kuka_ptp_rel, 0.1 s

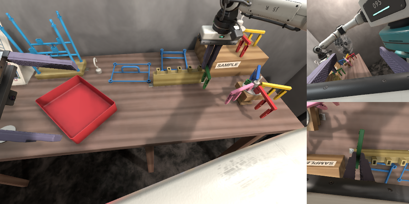R joints 94 58 -98 78 -89 83 -139, 535 -413 131, 6 -2 -100, 35 94 1, 11. L joints 35 38 -20 102 -45 89 -83, 351 83 324, -40 -92 -7, -83 39 -40, 128. Torso joints 372. Base. Head -20 53. Camera 140 -25 532, 57 -20 -80, -34 -94 0

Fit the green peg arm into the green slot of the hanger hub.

R: PTP_REL {A1 0.06, A2 0.79, A3 0.15, A4 0.59, A5 -0.07, A6 0.16, A7 3.66}
R: GRIP(0.0)
